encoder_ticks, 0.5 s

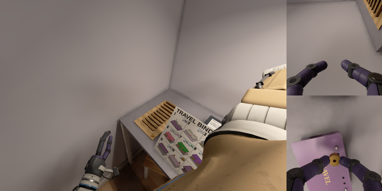R joints -23 95 -114 65 52 21 -158, -99 -722 100, 0 0 -100, 0 -100 0, 14, tips 0 -15 146, 0 15 146. L joints 31 14 -95 100 42 -17 26, 369 -108 229, 66 -75 0, 0 0 -100, 24, tips 0 20 146, 0 -20 146. Torso joints 700. Base. Head -40 39. Camera 77 -60 671, 59 -50 -63, -65 -76 0
1785,3128,750,2783,2638,2288,248,14,0,-15,146,0,15,146,2405,2205,965,3190,2523,1857,2342,24,0,20,146,0,-20,146,700,0,0,2048,1591,2492

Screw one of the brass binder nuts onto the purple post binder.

1795,3117,772,2770,2606,2298,243,0,0,-1,140,0,-3,138,2405,2205,965,3190,2523,1856,2342,24,0,20,146,0,-20,146,700,0,0,2048,1592,2492
